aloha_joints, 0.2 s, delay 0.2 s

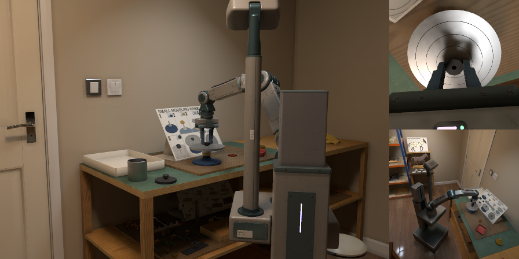R joints -18 40 39 75 -25 73 -156, 508 386 120, 0 0 -100, 54 -84 0, 33. Torso joints 389. Base. Camera -1281 130 419, 98 17 -13, 17 -98 0
[-0.314, 0.699, 0.675, 1.308, -0.435, 1.282, -2.715, 0.30, 0.389, 0.000, 0.000, 0.000]

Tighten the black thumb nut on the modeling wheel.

[-0.417, 0.658, 0.487, 1.306, -0.306, 1.254, -1.918, 0.21, 0.389, 0.000, 0.000, 0.000]
